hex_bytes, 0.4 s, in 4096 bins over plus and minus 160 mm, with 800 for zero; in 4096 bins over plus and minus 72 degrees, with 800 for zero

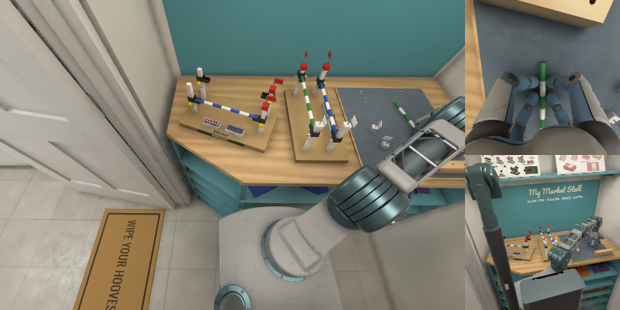R 742 646 457, 0 100 0, -83 0 56, 29, tips 0 -23 157, 23 0 157, 0 25 157, -24 0 157. Base. Camera 673, 0 87 50, 100 0 0

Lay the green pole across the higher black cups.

800800800800800800E138008238147FB80082D800803829801800829800800800
